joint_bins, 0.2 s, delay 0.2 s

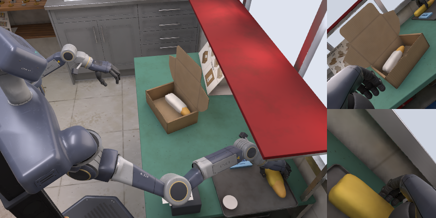R joints 45 66 -55 36 21 -46 28, 672 -583 38, 9 -23 -97, 81 -55 21, 54, tips 15 12 124, 21 81 125, 4 81 125, -13 83 122, -28 78 110. L joints 83 65 -74 118 -96 64 168, 442 220 171, 20 -16 -97, -74 62 -26, 47, tips 15 -16 125, 21 -78 125, 3 -77 125, -12 -78 122, -28 -80 109. Torso joints 582. Base. Camera -21 -685 982, 47 52 -72, 73 -68 -1

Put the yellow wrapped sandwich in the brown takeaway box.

128 128 128 128 128 128 128 96 129 134 127 128 122 128 128 128 128 128 126 128 128 126 127 128 128 128 128 128 128 128 124 128 128 128 128 128 128 128 128 128 128 128 128 128 128 128 128 128 128 128
